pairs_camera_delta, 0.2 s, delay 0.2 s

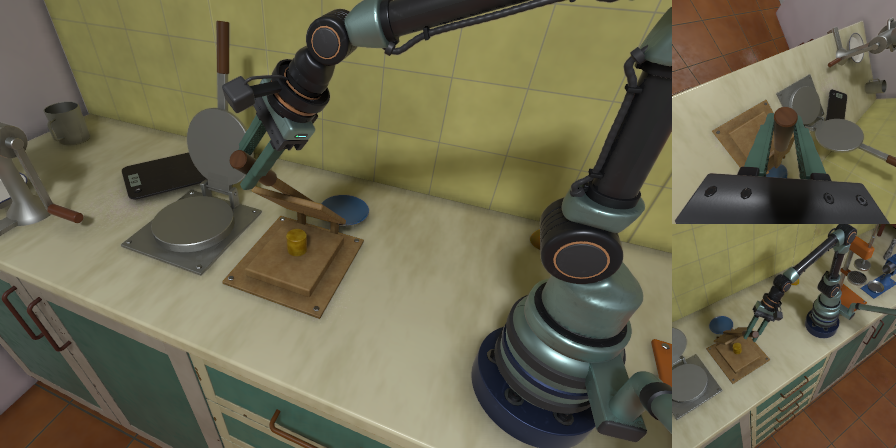R -130 -75 561, -55 50 67, -45 -85 26, 26. Camera 580, 2 -78 -63

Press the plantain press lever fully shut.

position x=+0 y=+0 z=-1 rotation rx=-0.1 ry=+0.2 rz=+0.1 grip=-2
